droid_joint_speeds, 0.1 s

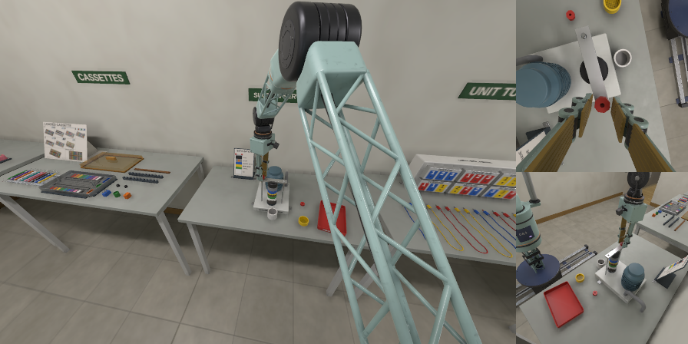R joints -22 45 83 0 52 135, 859 330 246, 0 0 -100, -92 39 0, 38. Torso joints 148. Camera 67 224 834, 80 13 -58, 16 -99 0

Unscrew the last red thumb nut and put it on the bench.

[0.00, 0.00, 0.00, 0.00, 0.00, -0.04, 0.91, 0.000]
